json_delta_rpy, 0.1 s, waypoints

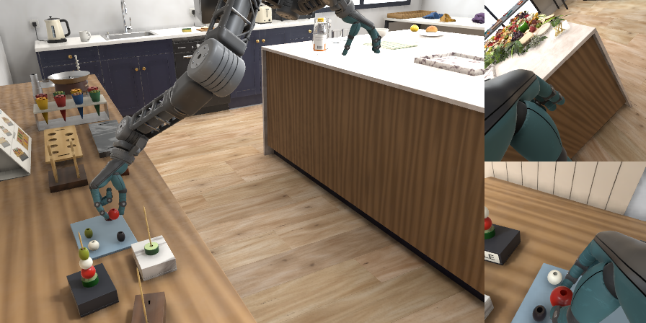R -375 -388 81, 13 -39 -91, -94 -33 0, 11, tips 15 28 124, 15 64 125, 7 44 69, -10 40 61. L 460 -6 379, 0 0 -100, -100 0 0, 96, tips 15 12 123, 21 -106 124, 4 -106 125, -13 -107 122. Base. Camera -175 -1371 632, 14 90 -41, 99 -17 -4

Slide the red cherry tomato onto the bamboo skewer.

{"right": {"position": {"x": 19.8, "y": -32.5, "z": 64.1}, "rotation": {"roll": 0.0, "pitch": -0.1, "yaw": 4.5}, "grip": 0.00, "thumb": {"thumb_x": 0.7, "thumb_y": 9.9, "thumb_z": -2.7}, "index": {"index_x": 1.2, "index_y": -9.5, "index_z": -2.6}, "middle": {"middle_x": 0.0, "middle_y": 0.0, "middle_z": -2.6}, "ring": {"ring_x": 0.0, "ring_y": 1.1, "ring_z": -2.7}}, "left": {"position": {"x": 0.0, "y": -0.2, "z": -0.4}}, "base": {"forward": 0.1, "left": 0.0, "turn_left": 0.0}}
